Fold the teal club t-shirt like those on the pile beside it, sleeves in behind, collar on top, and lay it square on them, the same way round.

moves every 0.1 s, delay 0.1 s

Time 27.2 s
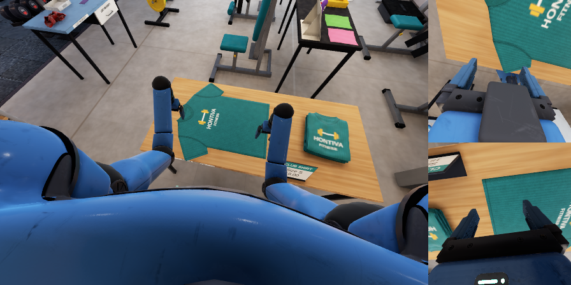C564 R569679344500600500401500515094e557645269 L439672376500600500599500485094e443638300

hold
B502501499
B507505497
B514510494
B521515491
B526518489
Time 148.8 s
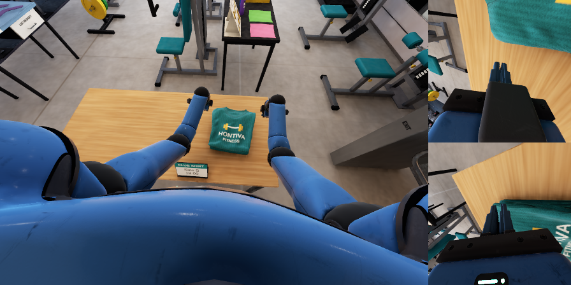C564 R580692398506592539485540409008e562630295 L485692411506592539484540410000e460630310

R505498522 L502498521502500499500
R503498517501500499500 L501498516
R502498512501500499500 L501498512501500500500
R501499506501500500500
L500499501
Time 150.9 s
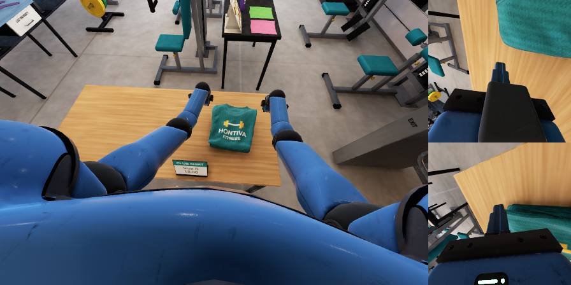C564 R582693408507591542485542411000e564618307 L486693421507591541484542411000e462619321

R500520499e500522500 L499520499e500522499
R500520499e500521500 L500520500e500521499
R500521500e500520500 L500521500e500521500
R500521500e500521500 L500521500e500522499
R500518500e500522499 L500519500e500523498
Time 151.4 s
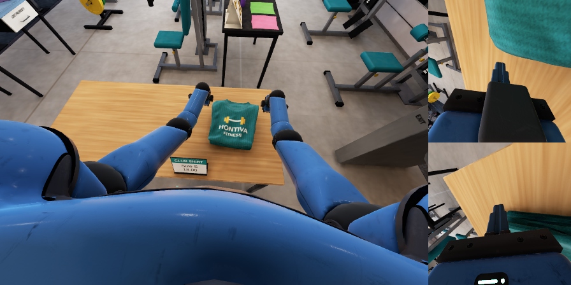C564 R582693408507591542485542411000e564619308 L486693421507591541484542411000e462620322

R500513500e499524497 L500513500e500524497
R500506500e500515498 L500507499e500515498
L500501500
hold
hold
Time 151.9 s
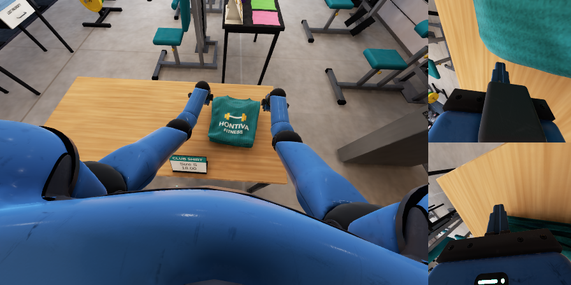C564 R582691408507591542485542411000e564618307 L486691421507591541484542411000e462620321

hold
R495501500 L505501499501499500500
R491501501 L509501498
R489500501 L511500498
R490498501 L511498498
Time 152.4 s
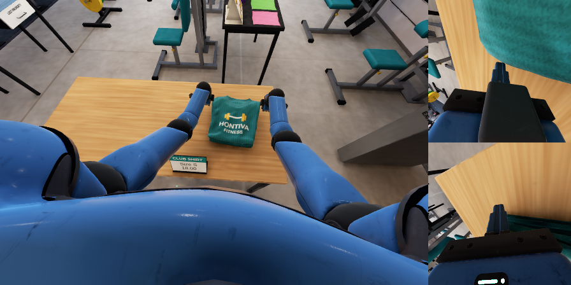C564 R580691408507591542485542411000e563619307 L488691420507590542485543411000e463620320

R490497501 L511497498
R490496502 L510496498
R491495502 L509494498
R492494501 L508494498
R491496500 L507496498
